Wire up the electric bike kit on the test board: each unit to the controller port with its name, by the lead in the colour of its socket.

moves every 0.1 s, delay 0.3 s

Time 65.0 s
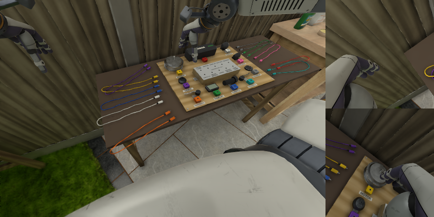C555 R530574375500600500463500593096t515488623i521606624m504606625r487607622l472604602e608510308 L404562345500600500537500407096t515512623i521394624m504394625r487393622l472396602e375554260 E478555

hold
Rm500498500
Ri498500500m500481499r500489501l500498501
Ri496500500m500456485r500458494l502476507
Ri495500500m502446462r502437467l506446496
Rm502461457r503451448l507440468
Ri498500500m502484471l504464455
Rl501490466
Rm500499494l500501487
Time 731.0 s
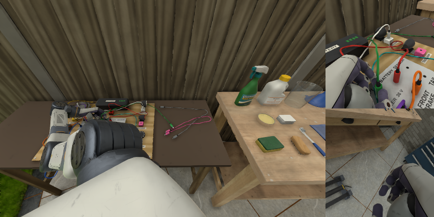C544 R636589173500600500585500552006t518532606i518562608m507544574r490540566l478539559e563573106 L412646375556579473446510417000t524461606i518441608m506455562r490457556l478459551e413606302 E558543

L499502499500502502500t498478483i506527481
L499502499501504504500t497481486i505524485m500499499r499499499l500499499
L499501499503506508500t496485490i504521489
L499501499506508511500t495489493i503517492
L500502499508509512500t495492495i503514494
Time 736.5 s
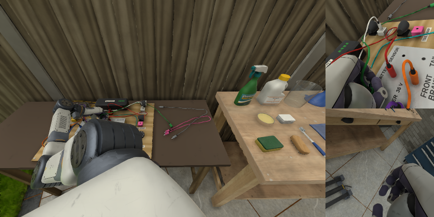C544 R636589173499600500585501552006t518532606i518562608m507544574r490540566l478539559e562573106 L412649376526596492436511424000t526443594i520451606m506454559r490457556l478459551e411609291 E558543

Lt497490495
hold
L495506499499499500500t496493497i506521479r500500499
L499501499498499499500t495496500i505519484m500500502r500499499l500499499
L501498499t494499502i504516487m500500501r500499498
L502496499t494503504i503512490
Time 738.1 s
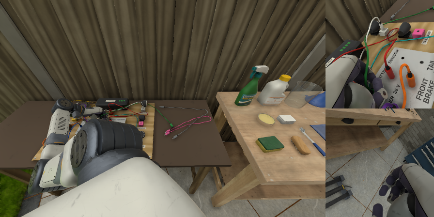C544 R636589173500600500585500552006t518532606i518562608m507544574r490540566l478539559e563573106 L413647374527596490438510422000t526443597i519452609m506456563r490457556l478459551e413609287 E558543

Lm500500502l501500501
Lm500500501
Lt492509508i501505495
Lm500500499r500500499l500500499
L500500500r500499499l500499499
hold
Lm500500499
Lr500500499
hold
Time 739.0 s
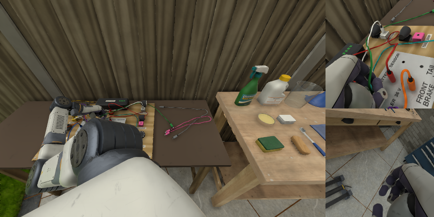C544 R636589173500600500585500552006t518532606i518562608m507544574r490540566l478539559e563573106 L413643374527596491438510422000t526443596i519451609m506456565r490457558l478459552e412608287 E558543

Lt494510509
Lt494513509i501501497m500500502r500501501l501501501
L500499501t492520510i499492499m500500504r500501502l501501504
Lt492525510i498486499m500502506r500500505l501502505
Lt492525511i498486499m500500508r500501504l500501504
Lt496518508l500500503
Lt499506501m500500502r499500502l500500502
L499500500499501499500m500500501r500500502
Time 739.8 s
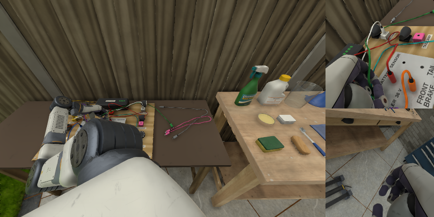C544 R636589173500600500585500552006t518532606i518562608m507544574r490540566l478539559e563573106 L413643374527596491438510422000t520459603i518440608m506457570r490458561l479460557e412608287 E558543

L498501500497502498500r500500502
L496502502495505496500r500500502
L494504503494507495500
L493505504493507495500i500501500r500501501
L495506503494506495500
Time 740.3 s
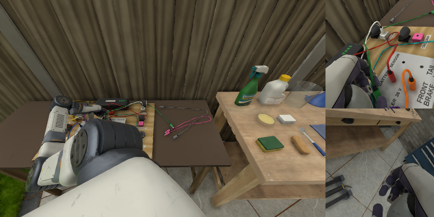C544 R636589173500600500585500552006t518532606i518562608m507544574r490540566l478539559e563573106 L413643374528595488436509423009t518470606i517435608m506457574r490459565l479461559e411608289 E558543

L497504502496504497500
hold
hold
L499500501499500501500
L499501502497500502500t499501500
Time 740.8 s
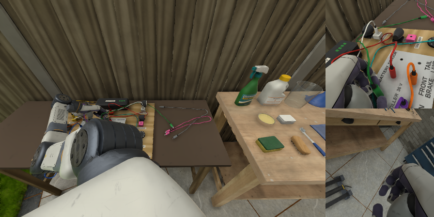C544 R636589173500600500585500552006t518532606i518562608m507544574r490540566l478539559e563573105 L411645375533591476430507429009t518470606i517435608m506457574r490460566l479461559e410603299 E558543

hold
L500501501499500501500i500501499
hold
Lt500499500
hold
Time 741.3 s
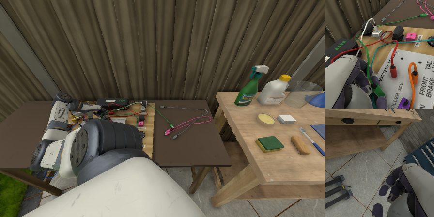C544 R636589173500600500585500552006t518532606i518562608m507544574r490540566l478539559e563573105 L411645376532591474430504429010t517471606i517436608m506457574r490460566l479461559e410602300 E558543

hold
hold
hold
hold
hold
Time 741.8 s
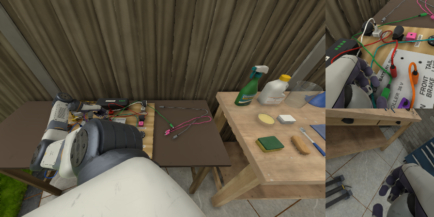C544 R636589173500600500585500552006t518532606i518562608m507544574r490540566l478539559e563573106 L411645376531591474430504429009t517470606i518436607m506457574r490460566l479461559e410602300 E558543

Lt500498500i500502501
Lt500496500i500504501
Lt500496500i501505500
Lt500497500i501506500
Lt500498500i501505500
